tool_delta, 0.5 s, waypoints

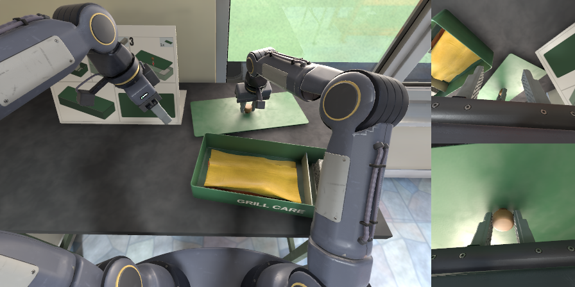R 120 528 587, -4 97 24, -99 0 -16, 31. L -138 354 383, 28 94 19, -57 0 82, 59. Base. Head 0 52. Camera 1377, 0 78 62, 100 0 0

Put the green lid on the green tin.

R493500446500500501469 B500500500
